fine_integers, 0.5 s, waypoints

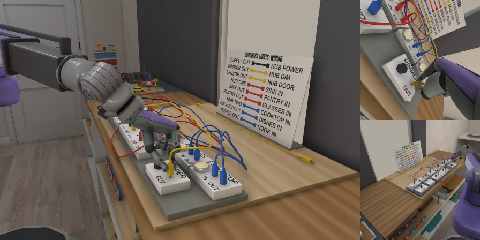R 385 -732 922, 0 -41 -91, 100 0 0, 0, tips 14 41 122, 16 63 122, 7 33 70, -8 29 64, -17 30 57. Base. Camera 97 -1245 1212, 51 81 -30, 84 -54 -1
38468,-73223,92157,19915,19881,-4289,0,1372,4144,12198,1565,6258,12227,683,3299,7042,-768,2884,6412,-1710,3031,5694,0,0,0

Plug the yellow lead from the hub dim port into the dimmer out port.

38354,-73220,91714,19904,19877,-4313,30,1740,6398,11184,1867,4254,11625,684,3271,7026,-799,2896,6276,-1655,3096,5764,7,9,-1
